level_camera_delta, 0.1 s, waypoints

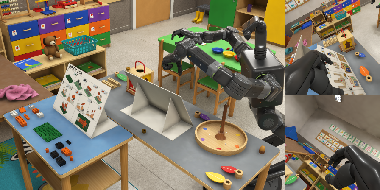R 230 742 2004, -72 64 25, -61 -77 21, 26, tips 15 26 124, 24 67 126, 6 67 126, -10 41 66, -21 40 60. L 174 727 1505, 14 97 20, 73 3 -68, 50, tips 15 -2 125, 15 -91 126, 6 -44 74, -10 -41 66, -21 -39 59. Base. Camera 1812, 1 51 86, 100 -2 0

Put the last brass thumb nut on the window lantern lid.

R500500500501499499501t500500500i500500501r500500499l499500499 L460480470506484493503t500501499i500499499m500500500r500501500l500500500 B500501500
